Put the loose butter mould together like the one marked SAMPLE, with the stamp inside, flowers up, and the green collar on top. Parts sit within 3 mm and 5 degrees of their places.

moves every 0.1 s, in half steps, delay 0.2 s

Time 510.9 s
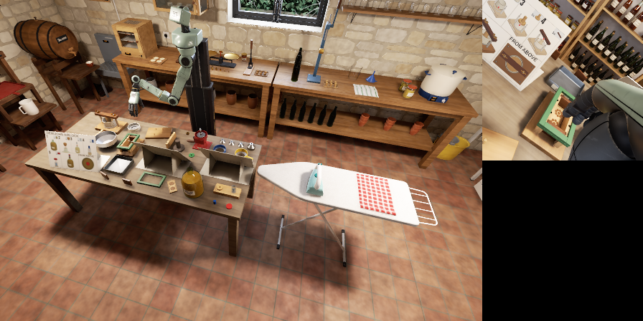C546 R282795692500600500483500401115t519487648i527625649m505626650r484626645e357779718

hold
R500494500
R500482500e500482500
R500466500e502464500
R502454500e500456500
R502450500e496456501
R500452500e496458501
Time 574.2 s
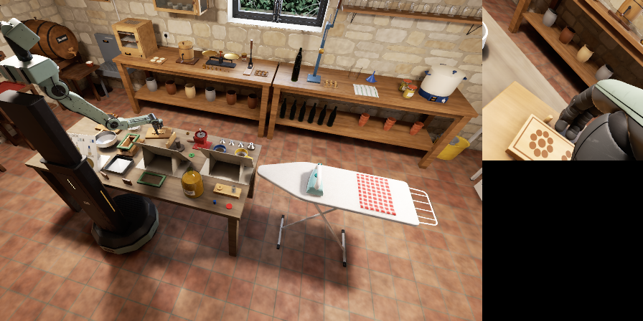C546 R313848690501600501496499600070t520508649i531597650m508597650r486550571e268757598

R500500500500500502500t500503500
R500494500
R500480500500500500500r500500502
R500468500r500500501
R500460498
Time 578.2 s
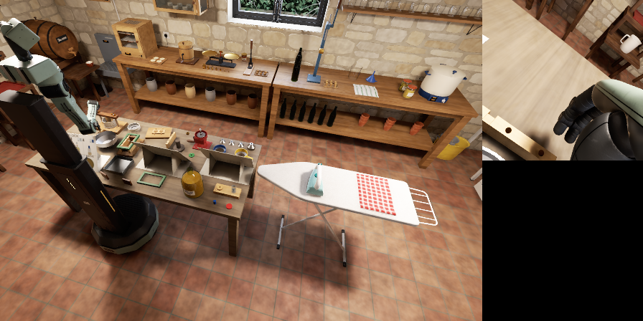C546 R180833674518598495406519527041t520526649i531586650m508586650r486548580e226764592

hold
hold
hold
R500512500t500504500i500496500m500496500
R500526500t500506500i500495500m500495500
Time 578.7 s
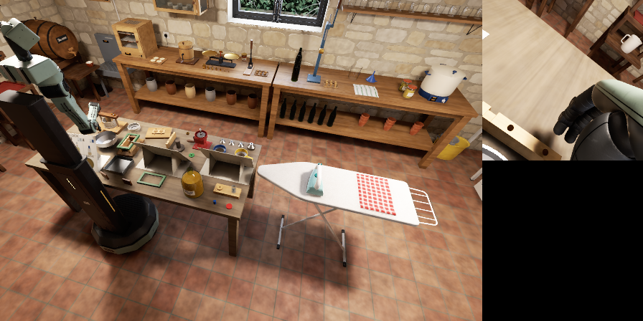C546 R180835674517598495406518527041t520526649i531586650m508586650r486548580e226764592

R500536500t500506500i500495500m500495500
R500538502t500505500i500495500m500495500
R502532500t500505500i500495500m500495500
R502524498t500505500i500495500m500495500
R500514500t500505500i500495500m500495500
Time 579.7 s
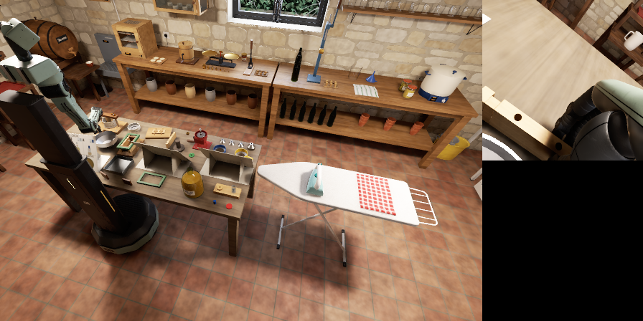C546 R180846674517598495405518527016t520537650i531572651m508573650r486548580e226763594

Rt502524492i498492496m499490495r500500496
Rt502523492i498489496m499489495
R502492500r500500497
R502482500r500500497
R500472500r500500497
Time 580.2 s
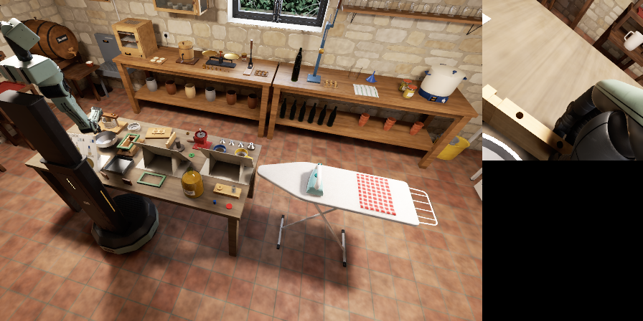C546 R180845674517598495405518527013t520541648i531572650m508572650r486549575e226764594

R500464498r500501497
R500462500r500501497
R500468500
R500482500r500501497
hold
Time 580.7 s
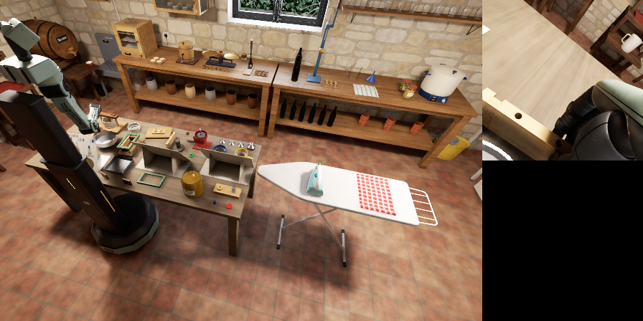C546 R180837674517598495405518527012t520541648i531572650m508572650r486550571e227764592

hold
R495478505499504504500r500502498
R493454509499508506500
R498434512500514510500
R508424513498520512500
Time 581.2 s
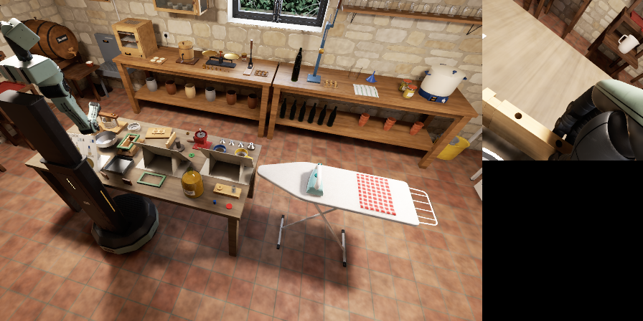C546 R179831675515599495406516530012t520541648i531572650m508572650r486552567e227764592

R542424509495524507500
R578430503494524501500
R601444499494522499500
R613458499493522497500
R617472498495522497500
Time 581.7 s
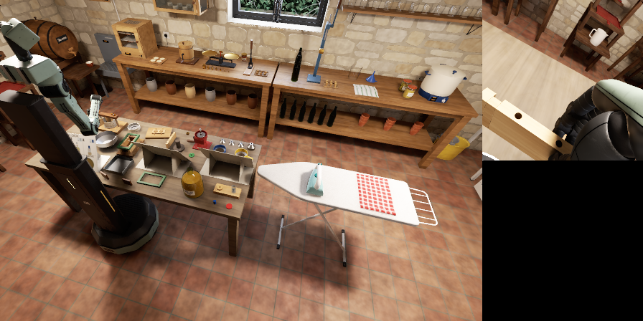C546 R193812677507599490414511549012t520541648i531572650m508572650r486552567e232766588

R618480500498522498500
R620488500498522498500
R622494500498524498500
R620498502500524500500
R618500504500524500500
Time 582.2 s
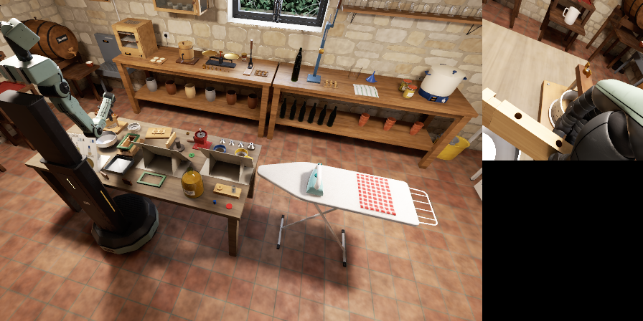C546 R229806676504599487428512569012t520541648i531572650m508572650r486552567e240767584

R621504506502526500500
R621506506502526500500
R621508506502526500500
R619510506502526500500
R620512504502528500500
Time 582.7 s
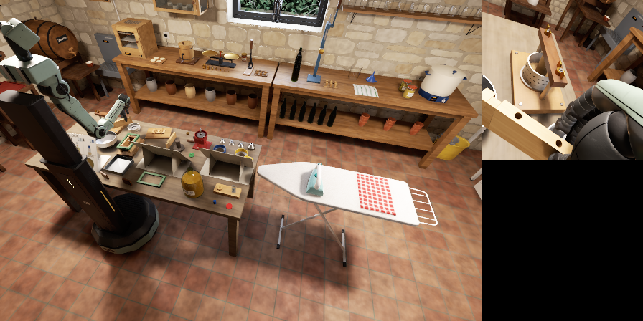C546 R259807678499599489445509583012t520541648i531572650m508572650r486552567e247766585

R620512504504528499500
R618516502504526499500
R618516504504526499500
R620520502504528501500
R620526502504528501500
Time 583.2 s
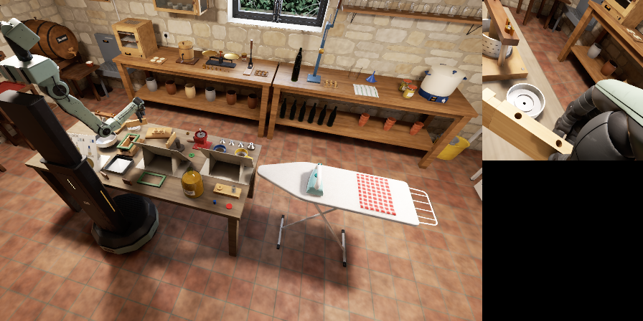C546 R291811679495600492468506595012t520541648i531572650m508572650r486552567e258764588

R614534501504526499500
R606544500506524499500
R583554500504518499500
R555560499502512498500
R528556499
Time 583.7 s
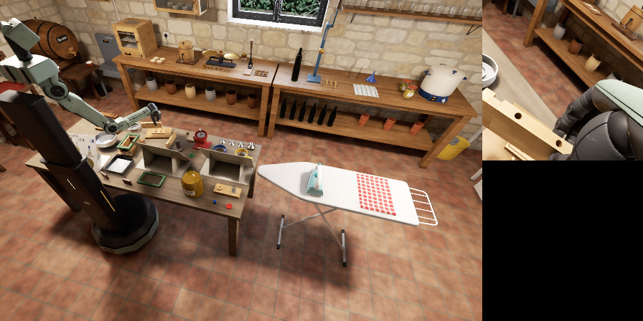C546 R320822679491600498490502600012t520541648i531572650m508572650r486552567e271759592

R508548501502502498500
R500534500502502498500
R500524498
R500512500
hold
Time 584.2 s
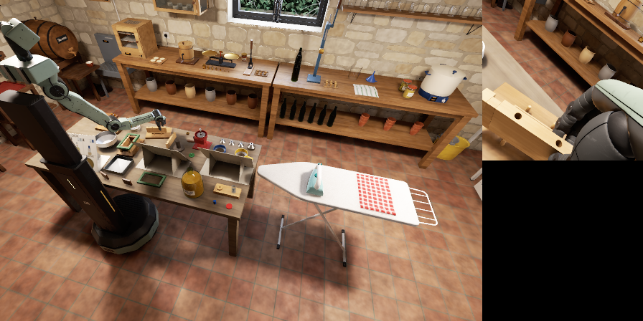C546 R324834679492600499493501600012t520541648i531572650m508572650r486552567e273757594

Rt502521493i498488496
hold
R498500498
R498504498
R498508498502500498500
R500508498
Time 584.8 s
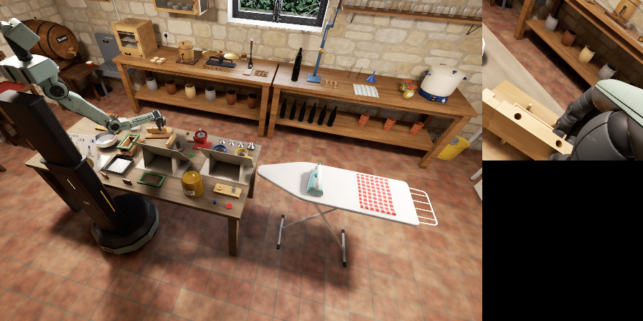C546 R323834679492600499493501600012t520540648i531572650m508572649r486552567e273757594

R500510498
R500510500
R500510500
R500510500
R500510500
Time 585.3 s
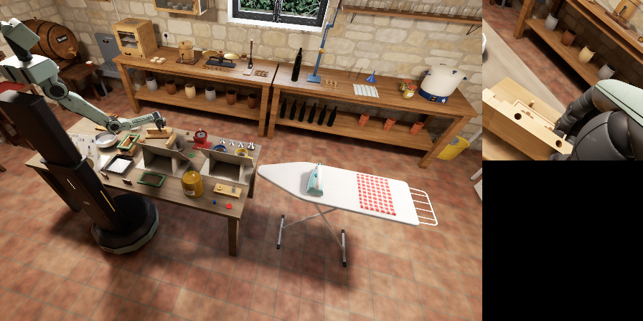C546 R323837679493600499493500600012t520540648i531572650m508572649r486552567e273757594

R498510500
R500508500
R500508500
R500510500
R500508500
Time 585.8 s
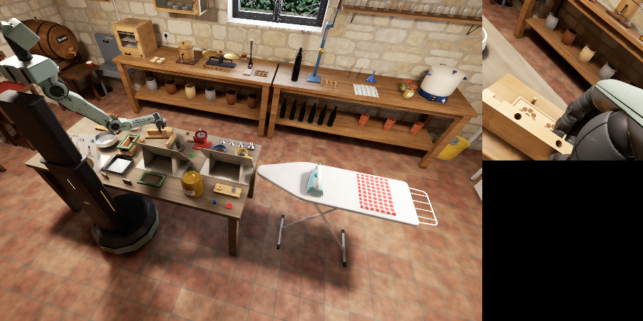C546 R323840679493600499494500600012t520540648i531572650m508572649r486552567e274757594

hold
hold
Rt501511497i499494498m500495498
R500506500t500501500i500500501m500499500
Rt500499500i500501500m500501500
R500500498
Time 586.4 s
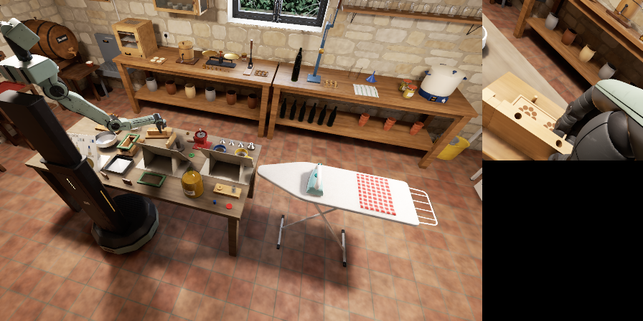C546 R323841679494600500493500600014t520539649i531573650m508572650r486552567e274756595

R500480498t500500499i500501499m500501499
R500456500t500500499i500501500m500501500
R502434500500504500500t500496500i500505500m500505500r500500501
R504424497498512500500t500491500i500508500m500508500r500498505
R515436493498528500500t500489500i500510500m500511500r500496508
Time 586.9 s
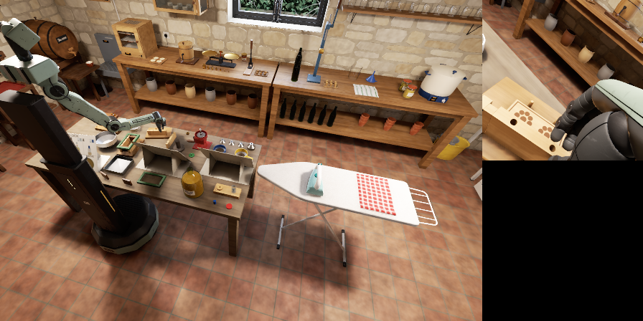C546 R324832679494600500495500600019t520537648i531575650m508575650r486552567e272758592

R525458490498544500500t500492500i500508500r500497508
R528478485498554498500m500505500r500499506
R528488483498556498500r500500505
R527494481498554498500
R527498481498554498500
